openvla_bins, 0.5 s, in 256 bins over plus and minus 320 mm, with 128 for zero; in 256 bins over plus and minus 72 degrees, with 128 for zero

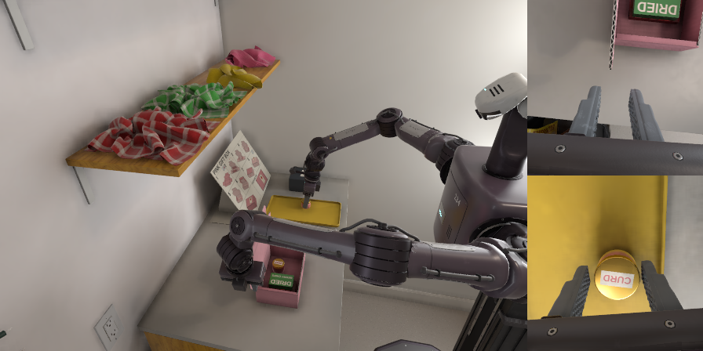R 194 119 1459, -11 83 55, 21 -52 83, 52. L -43 311 899, 12 65 75, 98 6 -21, 28. Base. Camera 911, -5 -85 -53

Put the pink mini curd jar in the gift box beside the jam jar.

128 128 128 128 128 128 87 128 128 128 128 128 128 65 128 128 128
